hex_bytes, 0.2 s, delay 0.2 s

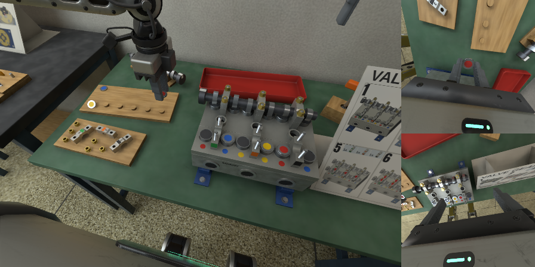R 279 113 296, 0 100 0, 97 0 -25, 110. L -103 317 374, 0 100 1, 26 0 97, 27. Base. Head 14 53. Camera 463, 0 80 60, 100 0 0

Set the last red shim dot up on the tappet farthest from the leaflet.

8008008008008008000005F46C5742800800800FFF800800800800800
